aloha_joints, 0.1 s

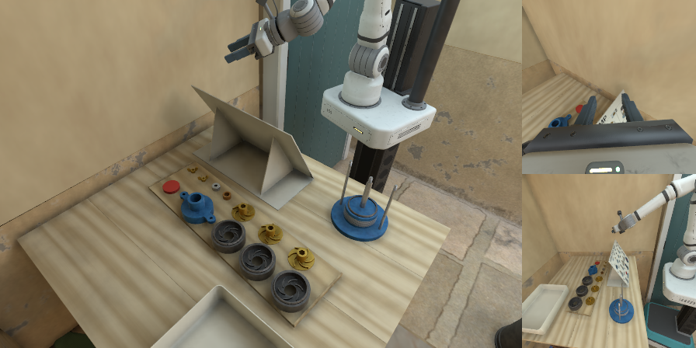R joints -13 4 118 -80 49 -79, 593 -44 409, 65 -61 -46, -62 -77 15, 46. Torso joints 574. Base. Camera 1021 757 778, -41 -62 -67, -84 55 0
[-0.232, 0.076, 2.065, -1.401, 0.849, -1.380, 0.42, 0.574, 0.000, 0.000, 0.000]

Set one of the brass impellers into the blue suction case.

[-0.301, 0.150, 1.995, -1.367, 0.820, -1.385, 0.42, 0.574, 0.000, 0.000, 0.000]
